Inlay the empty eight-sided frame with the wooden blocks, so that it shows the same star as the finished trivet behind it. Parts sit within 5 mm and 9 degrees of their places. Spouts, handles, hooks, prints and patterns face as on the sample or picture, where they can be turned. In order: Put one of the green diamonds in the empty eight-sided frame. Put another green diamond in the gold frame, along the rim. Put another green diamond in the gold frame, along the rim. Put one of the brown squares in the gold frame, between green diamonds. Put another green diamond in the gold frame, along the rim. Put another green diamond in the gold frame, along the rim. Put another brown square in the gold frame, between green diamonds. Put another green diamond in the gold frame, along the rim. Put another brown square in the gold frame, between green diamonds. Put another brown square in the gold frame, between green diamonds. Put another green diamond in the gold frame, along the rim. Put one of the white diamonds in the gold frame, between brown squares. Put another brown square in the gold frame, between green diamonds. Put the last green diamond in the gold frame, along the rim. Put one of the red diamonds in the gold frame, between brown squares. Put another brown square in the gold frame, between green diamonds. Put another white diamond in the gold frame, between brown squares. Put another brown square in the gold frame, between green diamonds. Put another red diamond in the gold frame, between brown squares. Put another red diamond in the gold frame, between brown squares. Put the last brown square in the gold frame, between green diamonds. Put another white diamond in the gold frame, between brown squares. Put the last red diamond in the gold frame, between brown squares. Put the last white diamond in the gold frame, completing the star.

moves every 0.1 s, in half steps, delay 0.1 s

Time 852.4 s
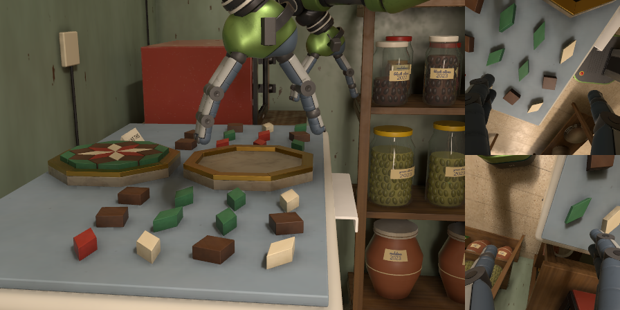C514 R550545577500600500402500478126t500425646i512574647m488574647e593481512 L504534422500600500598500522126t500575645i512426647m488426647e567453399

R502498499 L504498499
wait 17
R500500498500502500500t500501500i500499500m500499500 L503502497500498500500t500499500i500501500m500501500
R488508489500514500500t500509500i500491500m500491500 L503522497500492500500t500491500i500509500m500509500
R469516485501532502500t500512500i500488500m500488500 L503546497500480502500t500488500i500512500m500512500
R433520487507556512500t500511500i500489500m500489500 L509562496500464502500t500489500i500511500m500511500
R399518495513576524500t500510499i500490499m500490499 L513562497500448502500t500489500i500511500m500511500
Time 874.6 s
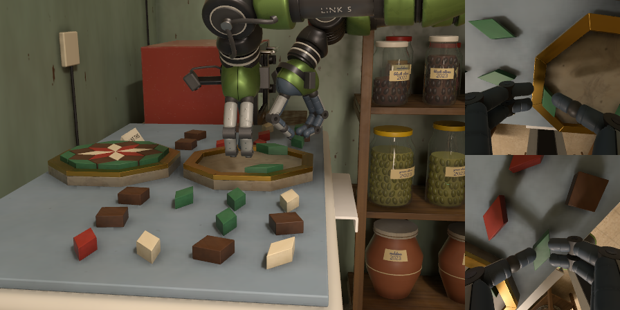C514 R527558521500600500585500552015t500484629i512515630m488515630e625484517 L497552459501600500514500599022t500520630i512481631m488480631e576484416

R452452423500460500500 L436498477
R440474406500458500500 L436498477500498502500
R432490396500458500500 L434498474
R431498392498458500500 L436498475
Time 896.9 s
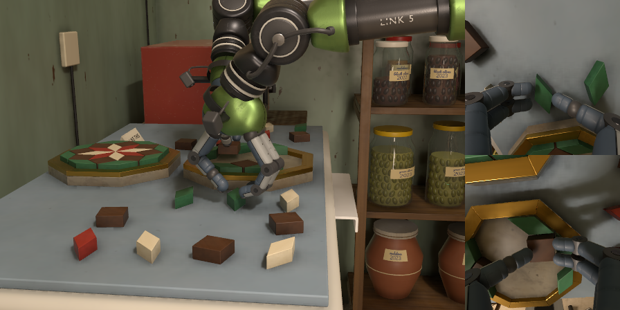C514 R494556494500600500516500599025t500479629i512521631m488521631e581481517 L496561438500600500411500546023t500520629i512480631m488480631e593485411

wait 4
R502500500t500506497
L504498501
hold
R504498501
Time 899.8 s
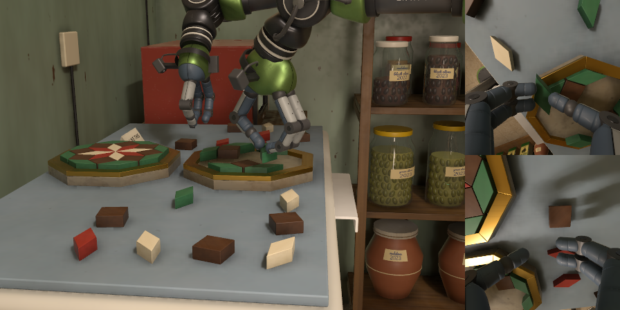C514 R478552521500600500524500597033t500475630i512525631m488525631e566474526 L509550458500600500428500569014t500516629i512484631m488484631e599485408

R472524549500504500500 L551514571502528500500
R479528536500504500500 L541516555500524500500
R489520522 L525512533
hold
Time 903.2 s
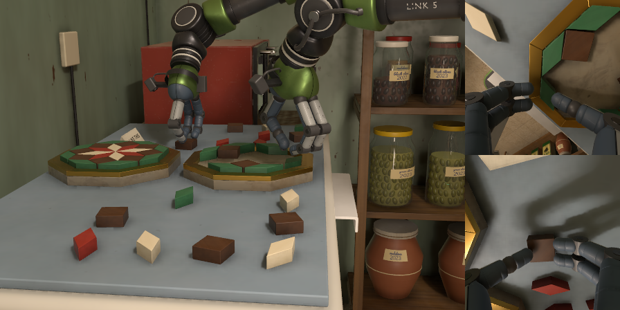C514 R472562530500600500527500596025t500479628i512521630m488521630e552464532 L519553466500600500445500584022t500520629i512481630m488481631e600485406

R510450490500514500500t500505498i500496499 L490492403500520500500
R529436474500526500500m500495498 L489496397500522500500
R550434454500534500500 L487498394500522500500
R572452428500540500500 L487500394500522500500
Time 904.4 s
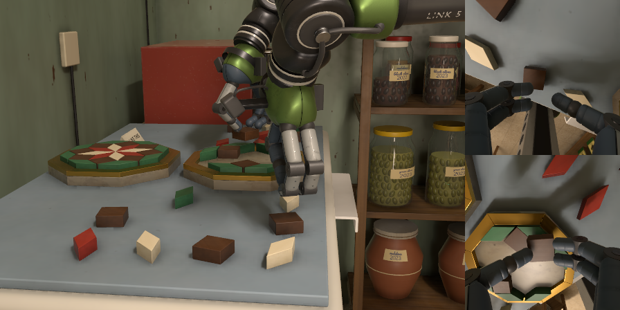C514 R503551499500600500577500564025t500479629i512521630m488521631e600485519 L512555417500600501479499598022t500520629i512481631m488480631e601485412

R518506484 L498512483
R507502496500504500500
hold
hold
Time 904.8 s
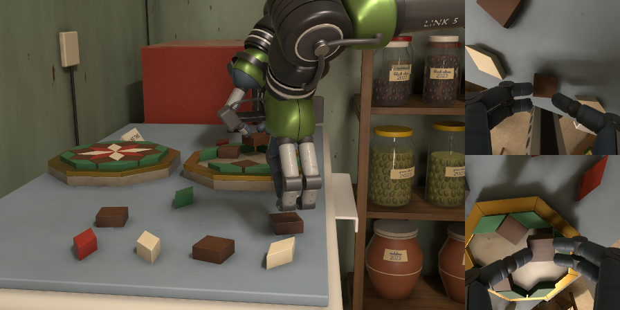C514 R506553496500600500581500559025t500479629i512521630m488521631e605485519 L511557414500600500483500598022t500520629i512481631m488480631e598485411

hold
R502500500 L502504500t500505500i500495500m500495500
R500502500500498500500 L502510500
R500506502 L500514502
R500512502 L500516502t500502500
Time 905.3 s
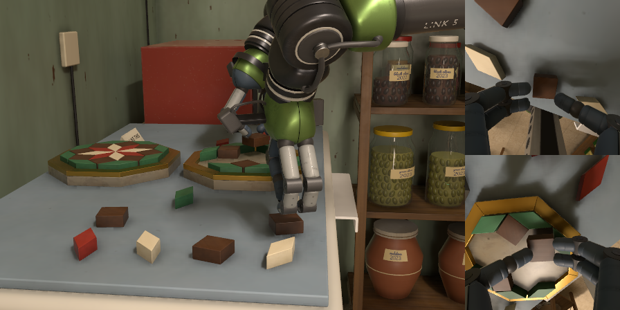C514 R506553496500600500581500559025t500479629i512521630m488521631e605485519 L511558414500600500482500598030t500524629i512477631m488477631e598485411

R502516500 L500516502
R502518500 L502516500
R501516506 L502512500
R500514510 L502510500
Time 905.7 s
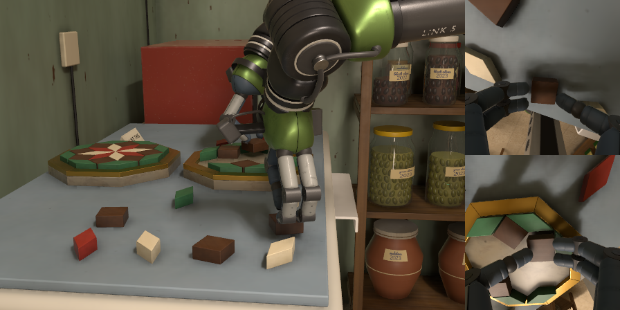C514 R506556496500600500581500559025t500479629i512521630m488521631e604485519 L511561414500600500483500598032t500525629i512476631m488475631e597485411

R500508510 L502504500500502502500
R501504506
hold
L502500500500500500500
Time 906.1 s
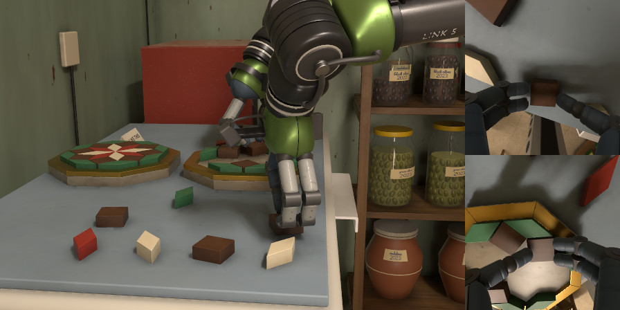C514 R505557497500600500581500559025t500479629i512521630m488521631e604485519 L511562414500600500483500599032t500525629i512476631m488475631e597485411

hold
hold
R502498500t500503498i500498499m500498499 Lt500495500i500505500m500505500
R502496500t500499500i500499500m500499500
R502492500t500498500i500502500m500502500 Lt500495500i500505500m500505500
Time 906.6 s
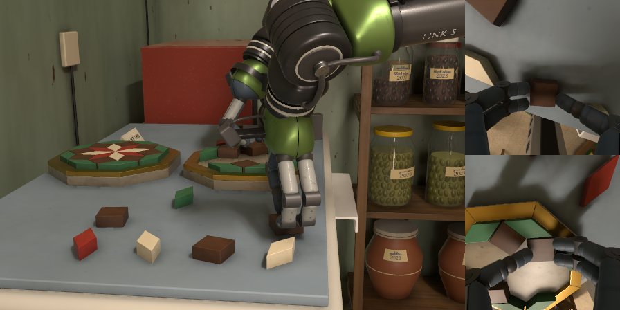C514 R505557497500600500581500559025t500479629i512521630m488521631e604485519 L511562414500600500483500599029t500523629i512477631m488477631e597485411

R503488503500502500500t500497500i500503500m500503500 Lt500500499i500501500m500501500
R506480510500506500500t500496500m500504500 Lt500498499i500502499m500501499
R510472521500512500500 L502500500t500498499m500502499
R521472544500522500500i500501500 L502498500t500497499i500503499m500503499
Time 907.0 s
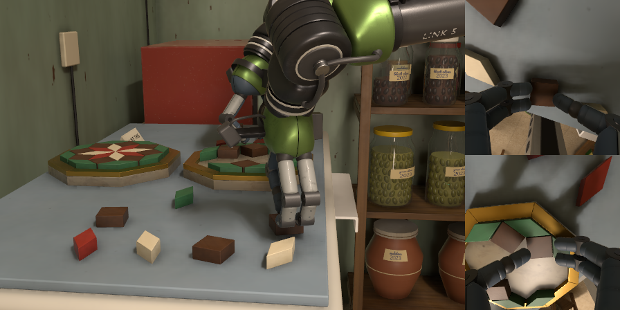C514 R506555498500600500582500558031t500476629i512523630m488524631e604485519 L511562414500600500483500599025t500521629i512479631m488479630e597485411

R532478567500528500500i500501500 L502490500
R543488590500532500500 L503472505500502500500t500497499
R546494601500534500500 L503452513500504500500t500496499i500504499m500503499
R549496608500534500500 L502438535500510500500t500495498m500504499
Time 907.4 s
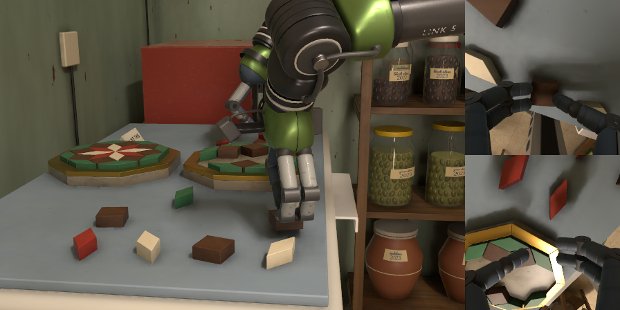C514 R511552510500600500590500544033t500475629i512524630m488524631e611486520 L511560414500600500484500599024t500521629i512479631m488479630e597485411

R550498610500534500500 L502436562500514500500
R550500610500534498500 L502454591500518500500
R550500610502534499500 L503476612500518500500
R551500608502534499500 L502492624500518500500
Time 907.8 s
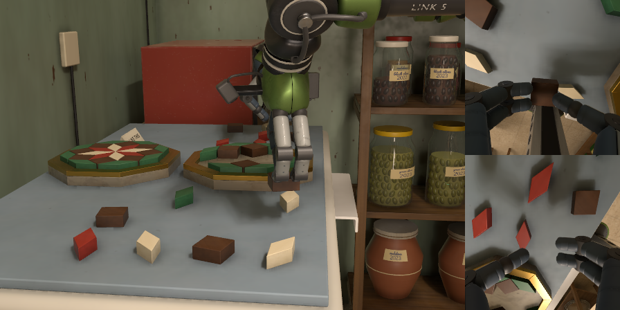C514 R519552528500600499597500525033t500475629i512524630m488525631e619485518 L511550425500600500492500600024t500521629i512480631m488480631e598485411

R550498610502534500500 L501496630502518500500
R551500608502534500500 L503498630502518500500
R550500610502534500500 L503500630502518499500
R549508606502534499500 L504504626502518499500
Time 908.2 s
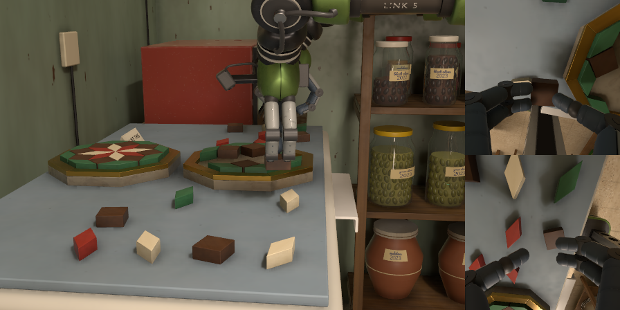C514 R527552547500600499600500505033t500475629i512524630m488525631e623484514 L511550447500600499502501600024t500521629i512480631m488480631e595485410

R547516599502532499500 L502508617502518500500
R538524583502530499500 L502514599502516500500
R531528563502526500500 L501516576502514500500
R520522537 L502512546502510500500
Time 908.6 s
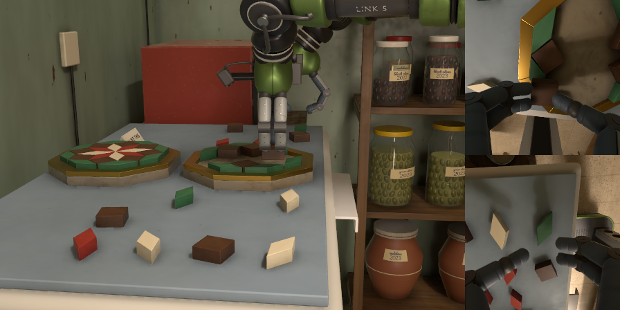C514 R534555563500600499599500487033t500475629i512524630m488525631e621484512 L511552466500600499512500599024t500521629i512480631m488480631e588485413

R510512517502508500500
R505502505
hold
L502498499
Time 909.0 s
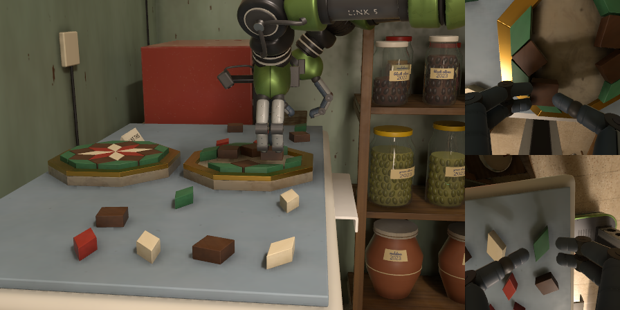C514 R536557566500600500598500481033t500475629i512524630m488525631e620485512 L511553470500600500516500599024t500521629i512480631m488480631e585485414

hold
Lt500494497
hold
R500498498
hold
R500498498
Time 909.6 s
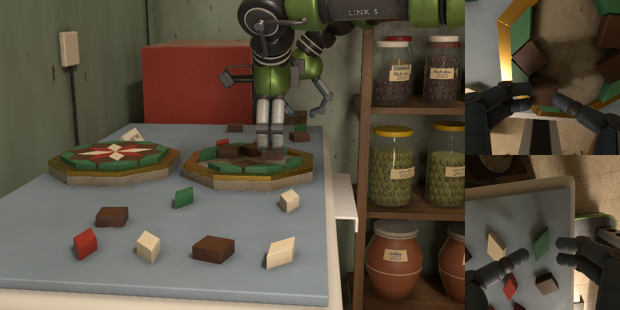C514 R536557566500600500598500482033t500475629i512524630m488525631e620485512 L511553470500600500516500599024t500521629i512479631m488479631e585485414

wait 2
R500504498t500504500i500495500m500495500
R500510498 L502502500
R502516499t500502500i500499500m500498500 L502506500500498500500
R502518499t500502499i500499499m500498499 L502510500
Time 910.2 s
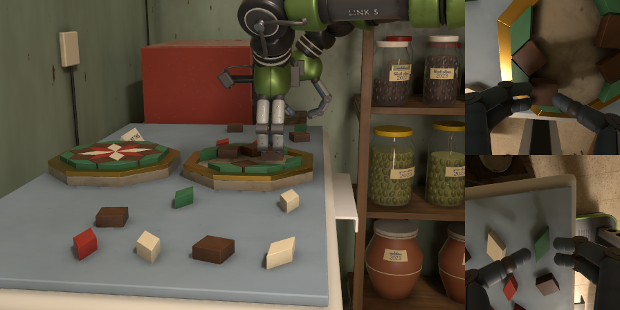C514 R535558566500600500598500482026t500478629i512521630m488521631e620485512 L511553470500600500516500599024t500521629i512479631m488479631e585485414

R502518499t500501500i500499500m500499500 L502514499
R502516499500502500500 L503518497
R502514499t500503499i500497499m500497499 L504518493
R502510499t500505498i500496499m500496499 L505514489
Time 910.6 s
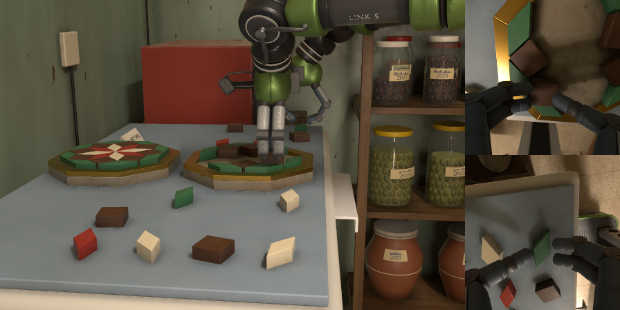C514 R535561566500600500598500481024t500479629i512520630m488520630e620485512 L511556470500600500515500599024t500521629i512479631m488479631e585485414

Rt500499500i500500501m500500501 L504508491
Rt500499502i500501501m500501501
L503500497
Rt500499501
hold
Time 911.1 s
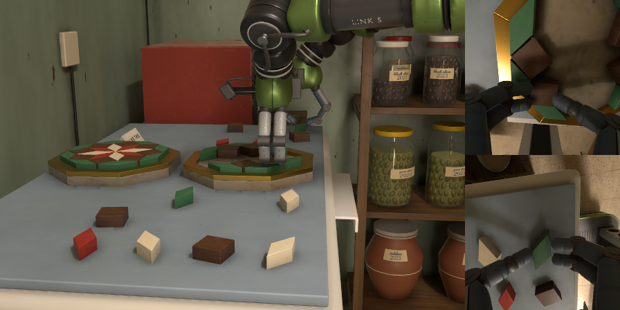C514 R536562566500600500598500481022t500480629i512519630m488519631e620485512 L512557469500600500515500599024t500521629i512479631m488479631e585485414

hold
Rt500505500i500495500m500495500 Lt500497499i500502499m500502499
L502496499t500501500i500501500m500501500
Rt500505500i500495500m500495500 L502492499t500502500i500498500m500498500
Rt500501500i500499500m500499500 L500488498t500503500i500497500m500497500
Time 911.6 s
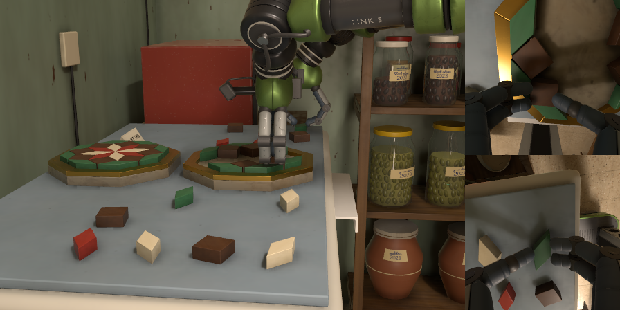C514 R536562566500600500598500481017t500482630i512516631m488516631e620485512 L512557469500600500515500599024t500521629i512479631m488479631e586485414

Rt500502499i500499499m500498499 L496480493500504500500t500504500i500496500m500496500
Rt500502498i500498498m500497498 L490472483500508500500
R500498500t500503498 L480472463500514500500
R500492498500498500500t500504498i500496499m500496498 L470478444500518500500
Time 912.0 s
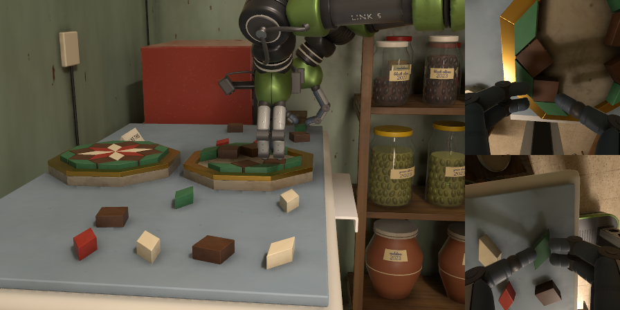C514 R536562566500600500598500481015t500484629i512516631m488516631e620485512 L511554468500600500517500599031t500525629i512476631m488476631e585485414

R501472494500494500500t500505498i500496499m500495498 L459486427500522500500
R499452485500490500500 L456494416498522500500
R496436464500482500500t500506497 L453498411498522500500
R490436438500474500500 L451498409498522500500
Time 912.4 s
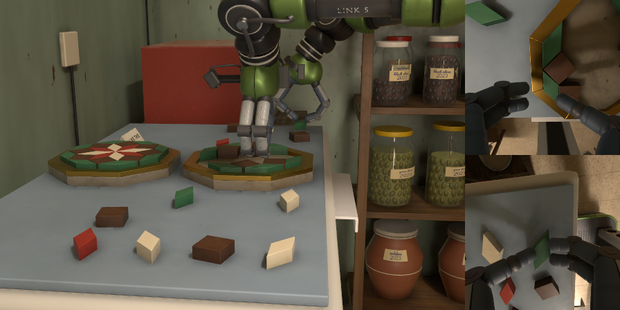C514 R535558566500600500599500483015t500484629i512515631m488515631e620485512 L505552457500600500528500596032t500525629i512476631m488476631e582485414

R485454406500468500500 L449498408500522500500
R481474385498466500500 L449498408500520500500
R480490372498466501500 L449498408498520501500
R479498368498464501500 L451498409498522501500
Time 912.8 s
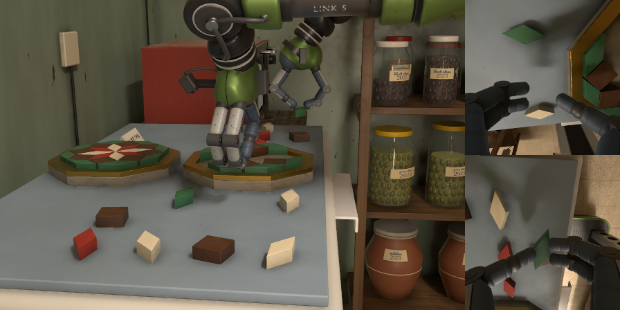C514 R533550552500600501600500500015t500484629i512515631m488515631e626484511 L496551442500600501540499592032t500525629i512476631m488476631e574484413

R477500367498464501500 L451498411498522501500
R477500367498466501500 L451498411498522500500
R477498367498466501500 L449498410498522500500
R479498368498466500500 L449498410498522500500
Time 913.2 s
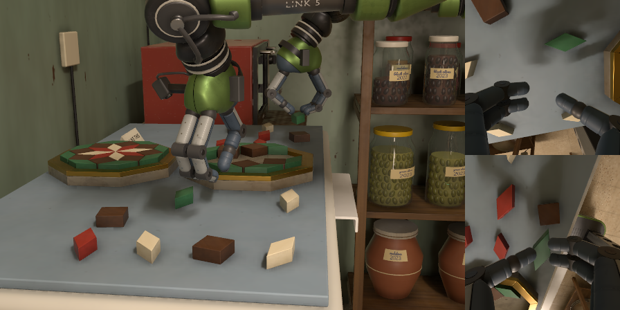C514 R529550530500600500598500520015t500484629i512515631m488515631e630483515 L488551426500600500551500586033t500525629i512476631m488476631e564481411

R477500367498466500500 L449496410500520500500
R479500368498466500500 L451498411500520500500
R479504370498466501500 L452504413500522500500
R479508378498466501500 L455514418498522500500
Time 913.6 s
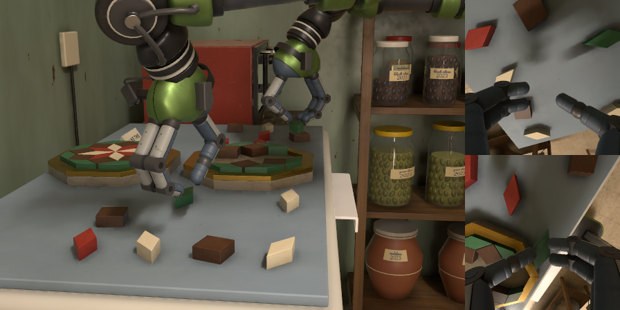C514 R525550508501600500592499539015t500484629i512515631m488515631e627484521 L479551411500600500561500579033t500525629i512476631m488476631e552476406

R483514397498468501500 L463522430498520500500
R487516421498472501500 L471526446498516500500
R492512453 L484520470
L495510487
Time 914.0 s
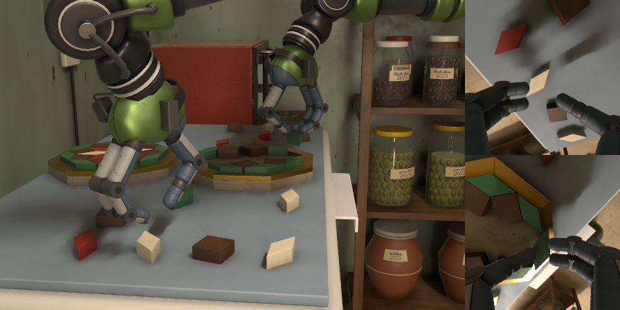C514 R522552490500600500583500556015t500484629i512515631m488515631e619485522 L471555399500600500570500571033t500525629i512476631m488476631e538468401

L502500499500502502500
L504498501
hold
R502500500
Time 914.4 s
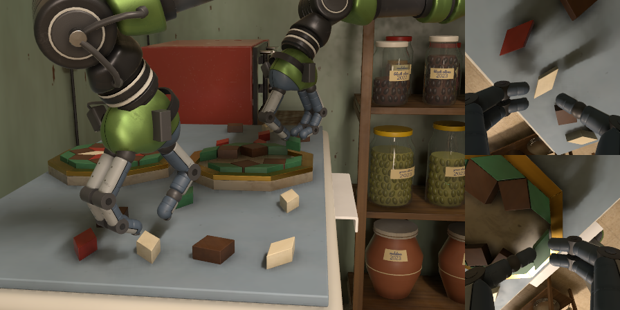C514 R521552487500600500581501559015t500484629i512515631m488515631e618485522 L471556397500600500572500570033t500525629i512476631m488476631e536466400

hold
Lt500497500i500503499m500503499
L501502502t500499500i500502499m500502499
R501500502502500499500 L503508503t500498501i500503500m500503500
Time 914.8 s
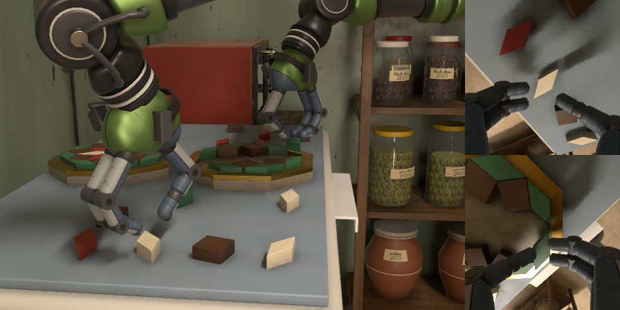C514 R521553487500600499581501558015t500484629i512515631m488515631e618485522 L470557397500600500572500570032t500525629i512476631m488476631e536466400

R501506502 L503514503t500499500i500501500m500501500
R501512502 L504518501t500496498i500503499m500503499
R502518500 L502518500t500499500i500501500m500501500
R502520500 L502516500t500497499i500502499m500502499
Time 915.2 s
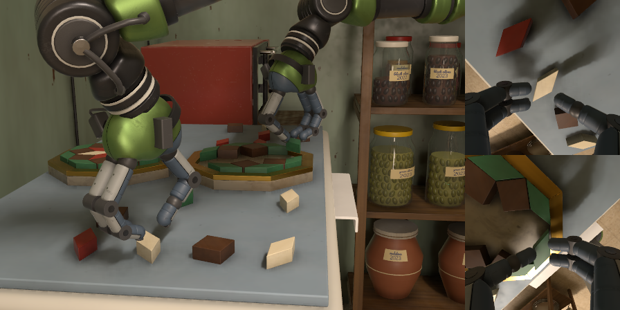C514 R521554487500600500581499558015t500484629i512515631m488515631e617485522 L471559397500600500572500570027t500523629i512478630m488478630e534464399

R506520501 L502512500t500501501i500500501m500500501
R510516502 L504508501
R510510502 Lt500501501
hold
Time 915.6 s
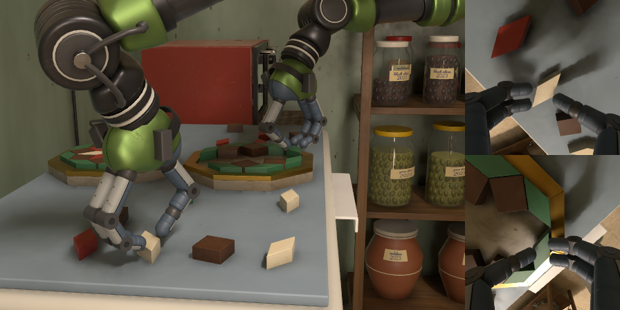C514 R522557487501600501581499559015t500484629i512515631m488515631e617485522 L470562397500600500572500570025t500522629i512479631m488479631e531462399

hold
hold
R504500501
hold
hold
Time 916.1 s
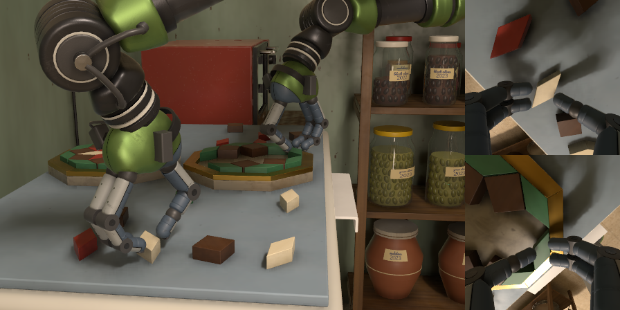C514 R522558487500600500581499558015t500484629i512515631m488515631e618485522 L470562397500600500572500570026t500522629i512479631m488479631e531462399

hold
Rt500503499i500498499m500498499 Lt500495500i500505500m500505500
R504496501t500501500i500499500m500499500 L503496503
R504494501t500498500i500502500m500502500 Lt500495500i500506500m500505500
R503490503t500497500i500503500m500503500 Lt500495500i500506500m500506500
R503480507500502500500t500496500i500504500m500505500 L504498501t500495500i500506500m500501500
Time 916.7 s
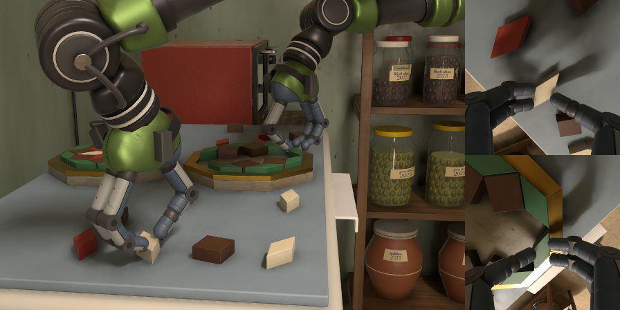C514 R522557487501600500581499558015t500483629i512515631m488515631e618485522 L470562397500600500572500570017t500518629i512484631m488483631e531462399

R503472515500506500500m500503500 Lt500495500i500501499m500500499
R506470528500510500500 Lt500498499i500503498m500502498
R509476543500512500500 L504500501t500497497i500505496m500505497
R512484556500512502500 L502498500t500495496i500507496m500507497
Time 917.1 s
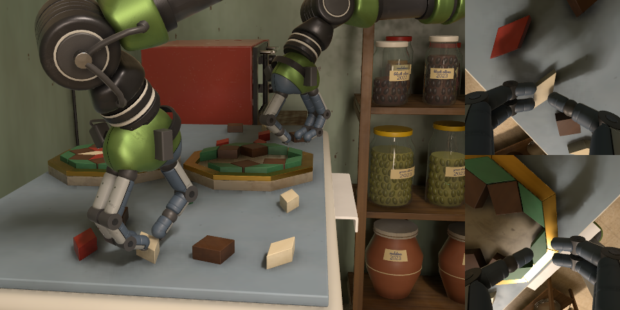C514 R523554489501600500583499556023t500480629i512519631m488519631e619485522 L471561397500600500572500570014t500515630i512484632m488483631e531462399

R514492565500514502500 L504490501m500506498
R515498569500514500500 L505472505
R514498571500514500500 L507450514
R516498572502514500500 L519436535m500504498
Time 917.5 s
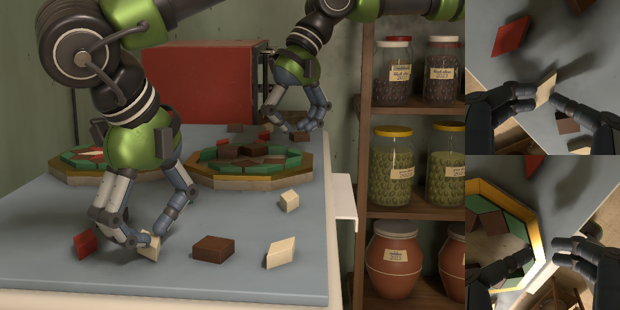C514 R524552499500600500587500550023t500479629i512519631m488519631e624484522 L471560397500600500572500570014t500516629i512485631m488485631e533463399

R516498572502514500500 L531436561
R514500571502514500500 L545454590
R514500571500514500500 L552474613502498499500
R512500571500514500500 L557490626502502499500
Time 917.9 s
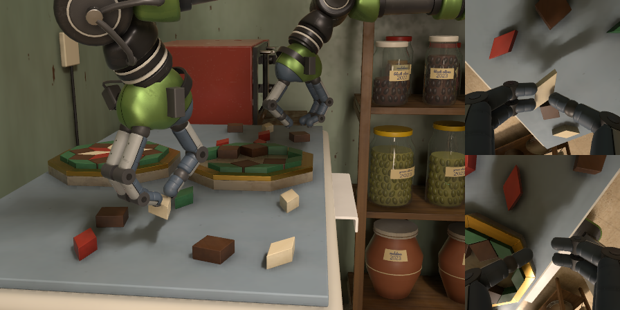C514 R527552511500600500591500542023t500479629i512519631m488519631e628484520 L474551405499600499572501570014t500516629i512485631m488485631e545472404

R512500571500514500500 L559496629502508499500
R514500571502514500500 L559498629500514500500
R515500569502514500500 L559498629500514500500
R515498569502514500500 L559500629502512500500
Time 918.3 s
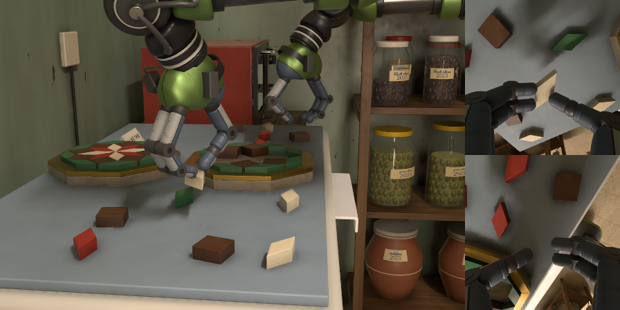C514 R528552523500600500594500535023t500479629i512519631m488519631e630483517 L484549427500600500574500567014t500516629i512485631m488485631e556478412

R515500569500512500500 L559500627502508500500
R515506567500512500500 L559498627502506500500
R514516563500514500500 L559498627502506500500
R510526554500512500500 L557502624502506499500
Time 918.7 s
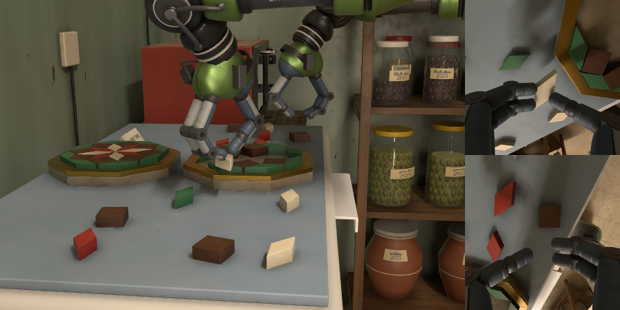C514 R531552535500600500596500528023t500479629i512519631m488519631e629483513 L493549448500600500578500563014t500516629i512485631m488485631e563480418

R507530541502512500500 L555508615502506499500
R505522524 L545514597
L534516574502504500500
L521512544
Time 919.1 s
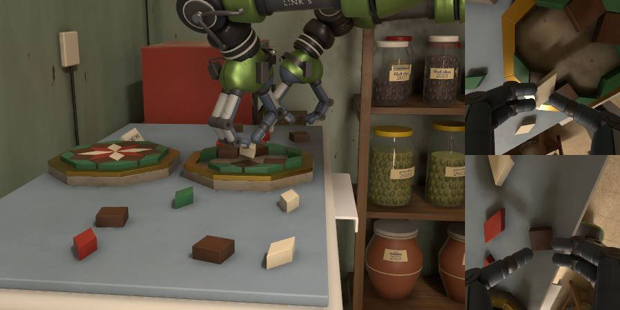C514 R532557543500600500598500521023t500479629i512519631m488519631e627484512 L502551468500600500580500560014t500516629i512485631m488485631e566481423

R502500499500500500500
R502498499
hold
L502498499
